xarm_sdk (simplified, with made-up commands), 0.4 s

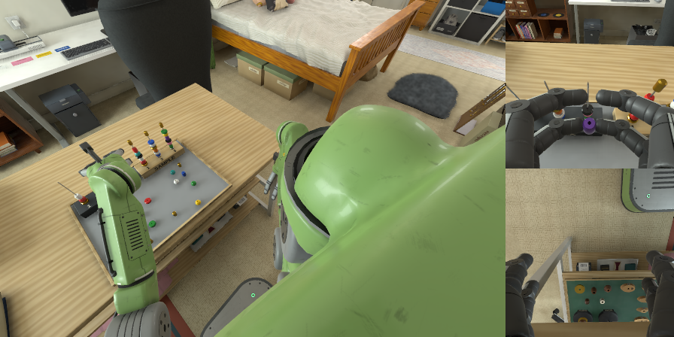R 286 -450 -5, 0 0 -100, 1 100 0, 126, tips 18 -74 147, 18 74 147, -18 74 147, -18 -74 147. L 676 -31 166, 86 0 -50, -1 -100 0, 8, tips 18 13 129, 18 -10 129, -18 -13 130, -18 13 130. Base. Camera 82 -56 667, 40 -44 -81, -74 -68 0
right.set_servo_cartesian([286.1, -449.6, -5.1, 179.9, -0.1, 179.5])
right.set_gripper_position(850)
right.move_thumb(18.4, -73.8, 146.7)
right.move_index(18.4, 73.7, 146.7)
right.move_middle(-18.4, 73.7, 146.7)
right.move_ring(-18.4, -73.7, 146.7)
left.set_servo_cartesian([675.8, -31.5, 166.4, -179.6, -59.7, -0.7])
left.set_gripper_position(51)
left.move_thumb(18.4, 13.5, 128.9)
left.move_index(18.4, -10.0, 128.8)
left.move_middle(-18.4, -13.3, 130.3)
left.move_ring(-18.4, 13.4, 130.0)
base.move(0.0, 0.0, 0.0)

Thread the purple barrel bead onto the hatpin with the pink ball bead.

right.set_servo_cartesian([286.2, -449.7, -5.1, 179.9, -0.1, 179.5])
left.set_servo_cartesian([703.8, -28.9, 197.2, -179.4, -59.6, -1.3])
left.set_gripper_position(50)
left.move_thumb(18.4, 13.3, 128.9)
left.move_index(18.4, -10.6, 128.7)
left.move_middle(-18.4, -8.8, 128.5)
left.move_ring(-18.4, 9.1, 128.4)
base.move(-0.1, 0.1, 0.0)
